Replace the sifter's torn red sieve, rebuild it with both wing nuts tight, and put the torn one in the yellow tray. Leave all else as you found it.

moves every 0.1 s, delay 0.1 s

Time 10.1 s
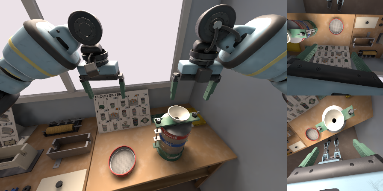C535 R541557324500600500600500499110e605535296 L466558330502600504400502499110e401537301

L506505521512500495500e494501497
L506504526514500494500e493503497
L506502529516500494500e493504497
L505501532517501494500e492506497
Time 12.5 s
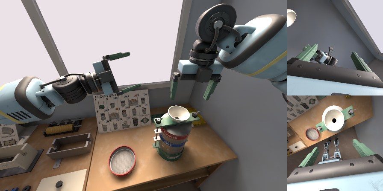C535 R541557324500600500600500499110e605535296 L492538341591489541472411537110e375552283

L503539455522520520500e492505490
L499543458520519520500e492505490
L495544461518518520500e493504491
L491543465516517519500e493503491
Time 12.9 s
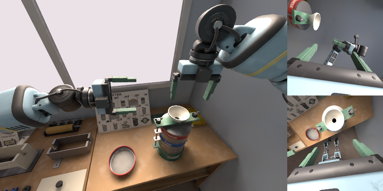C535 R541557324500600500600500499110e605535296 L493555322599509513508401510110e372554279

L489543469514515518500e494503492
L487540474513514516500
L485536478511513515500
L485532482509511514500
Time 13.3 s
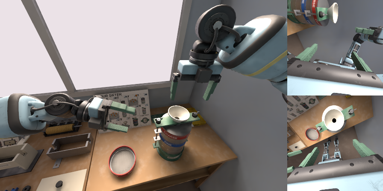C535 R541557324500600499600500499110e605535296 L488573309594533496532406485110e369555275

L486528485507509512500e497502495
L487523488506508510500e498504496
L489518491505506508500
L492513494504505506500
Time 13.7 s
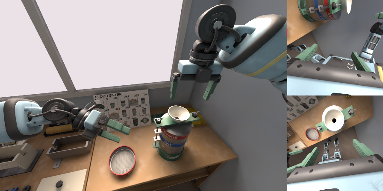C535 R541557324500600500600500499110e605535296 L482584304586549489544415470110e367556273

L495508496502503504500
hold
hold
R501501501500501500460 L501500501500501501460
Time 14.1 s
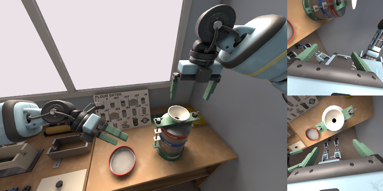C535 R541557324500600500600500499110e605535296 L480587302584553487547418466110e367556272

R507509506500503500460e508497495 L507501506502502505460
R515519513500507500460e515494489 L515502512504504509460
R524528520500511500460e520493485 L522502516505506513460
R529534525500513501462e520499485 L524501518506506515464
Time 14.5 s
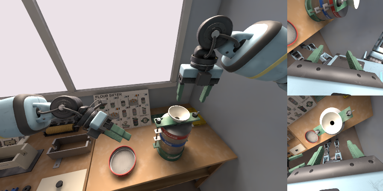C535 R546562327501600499600499492069e608534294 L484588305578561485552424461067e371554278

R531538527500514501500e518511490 L524503518506506515500
R531537526501514500500e514517493 L523501519507506515500
R529537525501514500500e511518495 L522502519507507516500
R527533524501513500500 L523500519507507515500
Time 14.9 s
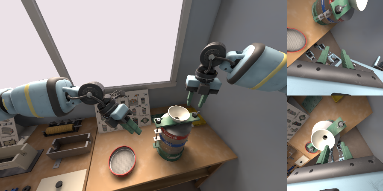C535 R557577337500600499597500474038e615537289 L493588312563576485562439451039e387546293

R522528519500510500500 L523502518506506515500
R515518513501506500500 L523502519506506515500
R507508506501503500500 L523500519506507515500
L523501518507507515500
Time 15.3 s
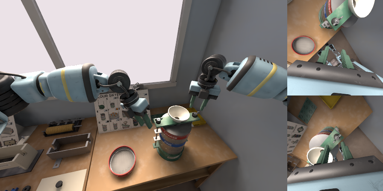C535 R567589345500600500591500460038e617543288 L504589321540591487569461438039e407537303

L523500519507506515500
L522500519507506515500
L523500520506507515500
L522500519506507515500
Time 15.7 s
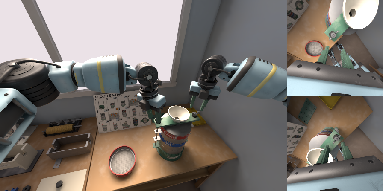C535 R567589346500600500591500459038e618543288 L513589329520598493569480430039e429531308

L519500516506505513500
L514500512505504509500
L507500507502502505500
hold
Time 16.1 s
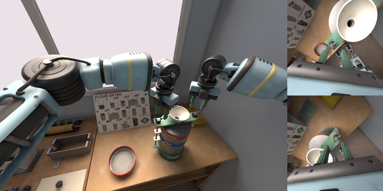C535 R567589345500600500591500459038e617543288 L521589336501600500564499423039e449529307

hold
hold
R501506500500507500500 L499505501
R502512501500513500500 L498510501
